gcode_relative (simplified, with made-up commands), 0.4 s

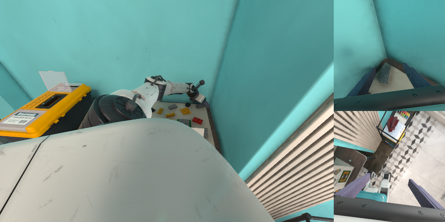R 343 -144 419, 0 0 -100, 0 -100 0, 128. L 571 724 59, 66 22 -72, 32 -95 0, 90. Base. Head 73 40. Camera 94 82 606, 22 74 -64, 96 -29 0

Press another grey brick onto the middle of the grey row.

T2 G91 G1 X0.4 Y1.9 Z-15.8
